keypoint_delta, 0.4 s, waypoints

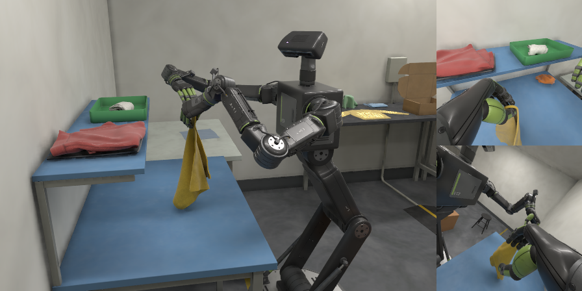R -122 368 1665, 28 90 -33, 41 -42 -81, 47, tips 15 16 125, 21 78 125, 4 78 126, -13 78 122, -28 80 110. L -107 368 1422, -9 82 57, 99 1 15, 3, tips 15 -38 125, 21 -56 125, 4 -55 125, -12 -50 122, -27 -52 109. Base. Camera 1574, 0 31 95, 100 1 0

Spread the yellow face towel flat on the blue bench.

R500500500t500500500i500500500m500500500r500500500l500500500 L500500500495500499504500500t500499500i500501500m500500500r500500500l500500500 B500500500
